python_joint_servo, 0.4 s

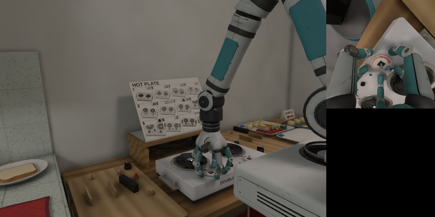R joints -12 14 139 0 27 28, 401 70 84, 1 0 -100, 96 -28 1, 71, tips 0 -42 146, 41 -13 146, 26 35 146, -26 36 146, -40 -13 146. Torso joints 694. Base. Camera -159 554 446, 87 -47 -18, -48 -87 -5
arm.servo_j([-0.202, 0.236, 2.418, -0.008, 0.477, 0.494])
arm.gripper.move(0.071)
arm.move_thumb(0.000, -0.042, 0.146)
arm.move_index(0.041, -0.013, 0.146)
arm.move_middle(0.026, 0.035, 0.146)
arm.move_ring(-0.026, 0.036, 0.146)
arm.move_little(-0.040, -0.013, 0.146)
torso.move(0.694)
base.move(0.000, 0.000, 0.000)

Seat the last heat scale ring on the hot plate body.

arm.servo_j([-0.203, 0.227, 2.417, -0.008, 0.486, 0.495])
arm.gripper.move(0.070)
arm.move_thumb(0.000, -0.038, 0.147)
arm.move_index(0.042, -0.014, 0.147)
arm.move_middle(0.026, 0.036, 0.147)
arm.move_ring(-0.025, 0.034, 0.147)
arm.move_little(-0.041, -0.013, 0.147)
